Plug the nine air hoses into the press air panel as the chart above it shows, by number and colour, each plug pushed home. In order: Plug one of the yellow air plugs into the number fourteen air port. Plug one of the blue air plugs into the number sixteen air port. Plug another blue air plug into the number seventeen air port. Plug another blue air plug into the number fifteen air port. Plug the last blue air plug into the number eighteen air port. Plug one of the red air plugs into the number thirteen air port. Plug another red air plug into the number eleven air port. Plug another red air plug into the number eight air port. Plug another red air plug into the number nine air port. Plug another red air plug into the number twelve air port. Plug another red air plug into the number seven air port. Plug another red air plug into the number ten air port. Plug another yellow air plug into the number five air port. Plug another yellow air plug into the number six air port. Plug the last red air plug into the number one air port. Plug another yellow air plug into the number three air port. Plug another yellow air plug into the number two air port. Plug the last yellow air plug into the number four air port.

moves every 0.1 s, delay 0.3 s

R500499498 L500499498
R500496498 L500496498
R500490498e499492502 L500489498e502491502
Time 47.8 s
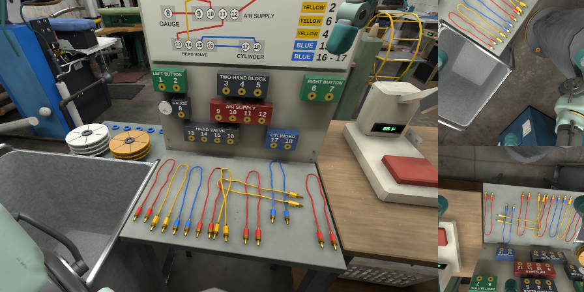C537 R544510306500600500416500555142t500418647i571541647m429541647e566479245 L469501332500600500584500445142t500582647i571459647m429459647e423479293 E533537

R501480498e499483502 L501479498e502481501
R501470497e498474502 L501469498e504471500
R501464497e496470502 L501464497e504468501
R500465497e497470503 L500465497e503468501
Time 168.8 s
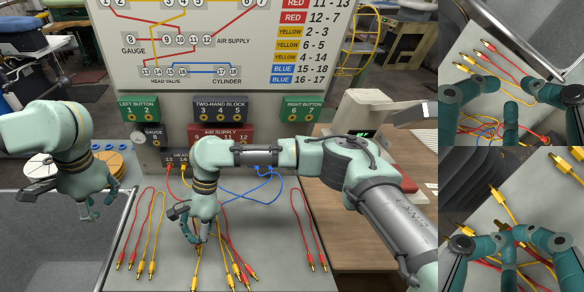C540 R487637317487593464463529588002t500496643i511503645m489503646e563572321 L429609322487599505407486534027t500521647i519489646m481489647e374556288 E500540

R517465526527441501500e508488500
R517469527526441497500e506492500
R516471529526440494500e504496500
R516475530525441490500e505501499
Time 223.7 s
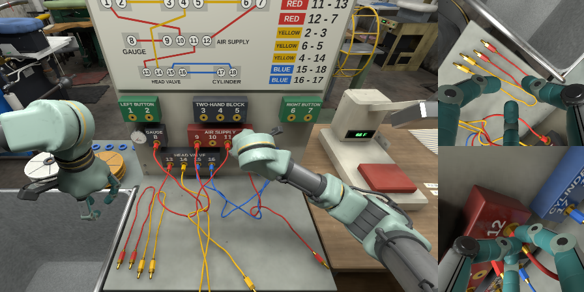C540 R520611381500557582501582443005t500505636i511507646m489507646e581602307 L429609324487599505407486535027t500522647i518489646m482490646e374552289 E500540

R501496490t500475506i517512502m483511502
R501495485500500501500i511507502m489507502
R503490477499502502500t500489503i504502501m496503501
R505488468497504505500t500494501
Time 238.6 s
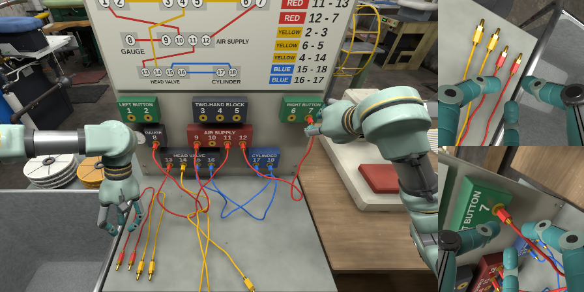C540 R568583364501562578490578438028t500478647i519511646m481511646e606599293 L437635322491592462454462420027t500522647i518489646m482490646e389554303 E500540

R510530429466544522500 L502520499
R510543435464550520500 L501508499500495502500
R510553442463554516500
R509555454467551511500
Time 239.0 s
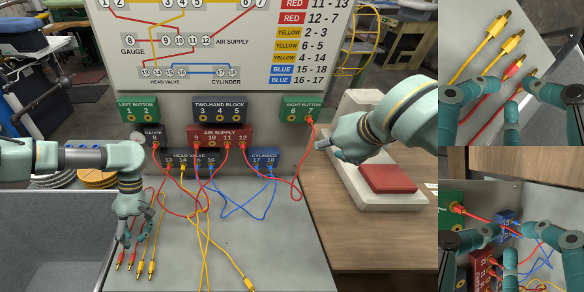C540 R569586344506581558455555429027t500479646i519510646m481510646e623573289 L439650322493588454485453413027t500522647i518489646m482490646e396563308 E500540

R507551467472543506500e498502503
R505536479481529503500e497507503
R502520489489516501500e495507505 L500498499
R501507494496507500500
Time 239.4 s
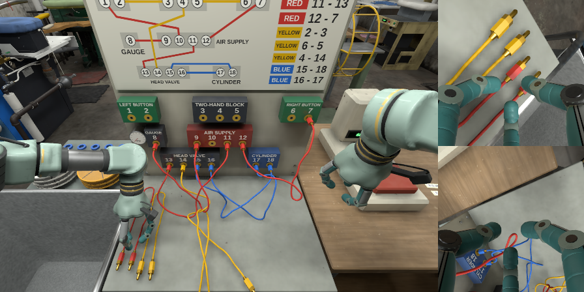C540 R572602326512597520415520451027t500479646i519510646m481510646e627561286 L439652322493588454488453412027t500522647i518489646m482490646e397565308 E500540

hold
hold
hold
hold
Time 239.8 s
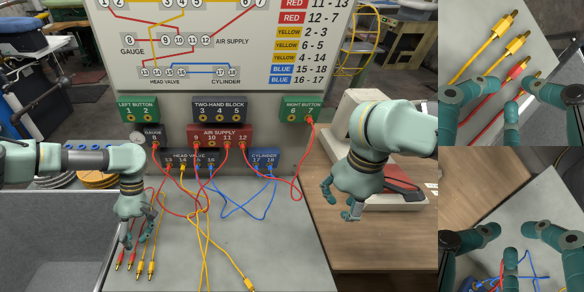C540 R573610322513599505407514467027t500479646i519510646m481510646e627562286 L439651322493588454488453412027t500522647i518489646m482490646e397564308 E500540

hold
L499499499
hold
R499498499 L498499499
hold
L499499499
hold
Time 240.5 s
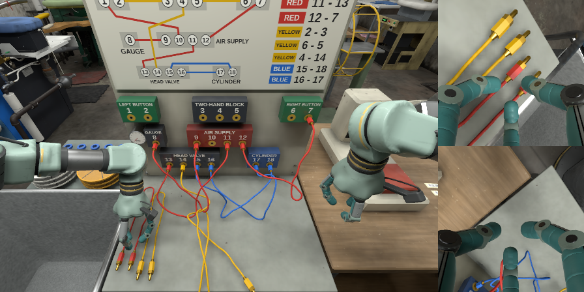C540 R573610322513599505407514467027t500479646i519510646m481510646e627562286 L439651322493588454488453412027t500522647i518489646m482490646e397564308 E500540

hold
L498503490493494500500t500498499i499501499m501500499
L497508482488489500500t500493497i493505497m507504497
L496514479486487501500t500497499i497502499m503501499
L497517483489489501500t500494498i492505497m508505497
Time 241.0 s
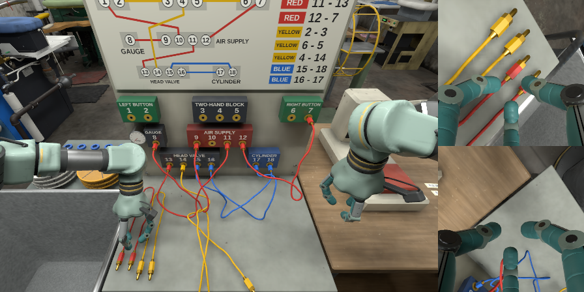C540 R573609322513599505407514467027t500479646i519510646m481510646e627562286 L439651322493588454488453412027t500522647i518489646m482490646e397564308 E500540

L498517489t500490495i487507493m513507493
L499516494497497500500t500500501i500500501m500500501
L500513497t500507503i508495504m492495504
L500510498t500508504
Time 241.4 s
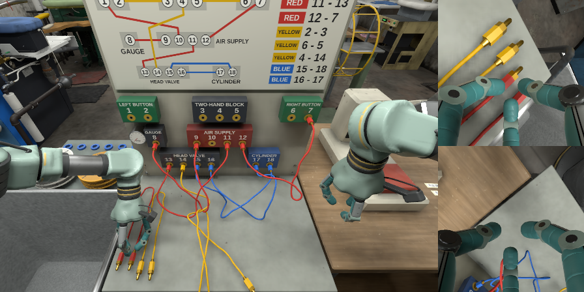C540 R573609322513599505407514467027t500479646i519510646m481510646e627562287 L438655317498582443497443418016t500517645i513492644m487492644e397568308 E500540

L500508498i509493505
Lt500497500i500499502m502501501
Lt500495500m502501501
Lt500495500i497501501m503501501
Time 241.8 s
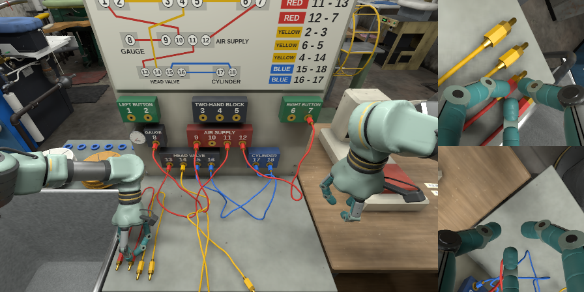C540 R573609322513599505407514467027t500479646i519510646m481510646e627562287 L438659316500581441500441419018t500519646i513493644m485491645e398572308 E500540

Lt500496500i501498500m499498500
Lt500495500m499497500
Lt500498499i496500499m504500499
Lt500495497i492503497m508503497
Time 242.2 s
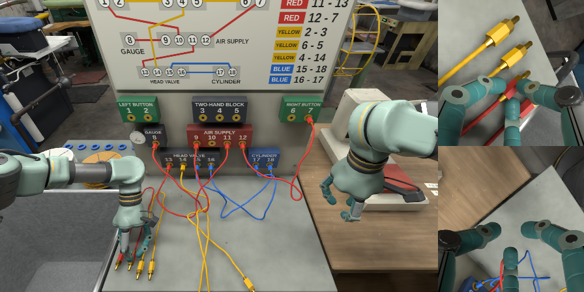C540 R573609322513599505407514467027t500479646i519510646m481510646e627562287 L438660316500581441500441419015t500515646i514494646m485494646e398572308 E500540

hold
Lt500496498
L499496499
L499491498
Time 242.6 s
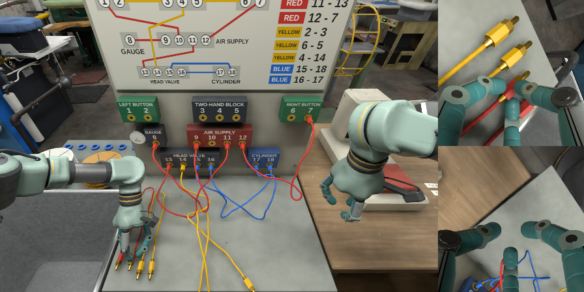C540 R573609322513599505407514467027t500479646i519510646m481510646e627562287 L438660316500581441500441419014t500513646i514493646m486493646e398572308 E500540

L499485498
L500481499
L500484499i494502498m506501498
Lt500498499i493502497m507502497
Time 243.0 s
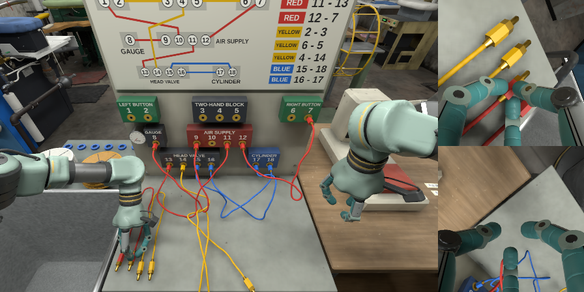C540 R573610322513599505407514467027t500479646i519510646m481510646e627562287 L438660316500581441500441419008t500510645i512495645m488495645e398572308 E500540

Lt500497499i492503497m508502497
Lt500497499i491503496m509503496
Lt500497498i490503495m510503495
L502495500501504497500t500497498i489504494m511504494
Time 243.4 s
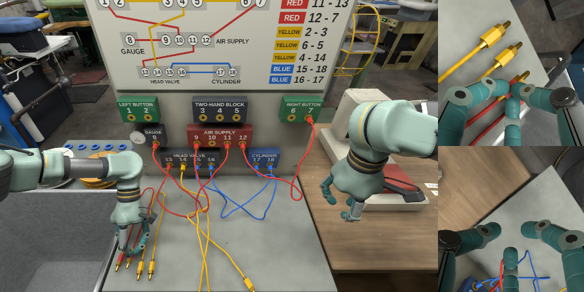C540 R573609322513599505407514467027t500479646i519510646m481510646e627562287 L438655316500581441499441419006t500508644i511496645m488496645e397569308 E500540

L504490501502510493500t500497498i488504493m512504493
L509483504504522486500t500496498i487505493m513505493
L514477506505533479500i486505492m514505492
L519474508506544473500t500495497i485506491m515505491
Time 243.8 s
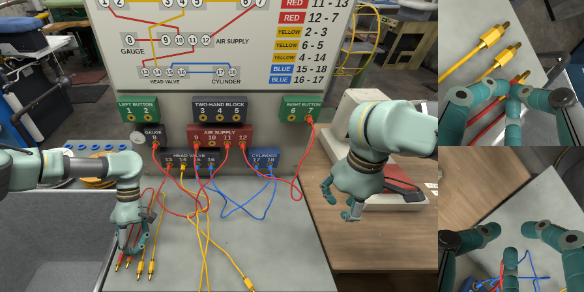C540 R573609322513599505407514467027t500479646i519510646m481510646e627562286 L438655316500581441499441419004t500506643i511496645m489496645e397569308 E500540

L522472510507551468500t500494496i484506490m516506490
L523472510508555467500i483507489m517506489
L523472511508557467500t500493496m518507489
L522473510508558468500
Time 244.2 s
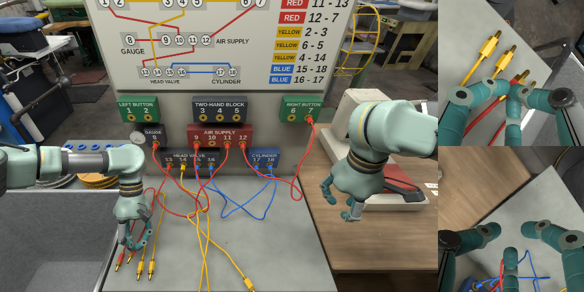C540 R573609322513599505407514467027t500479646i519510646m481510646e627562286 L442649318499583445466448422003t500506643i511497645m488497645e396567308 E500540

L522474511508560469500t500494497
L522475510508560471500
L521475511508560472500
L521476510508561474500
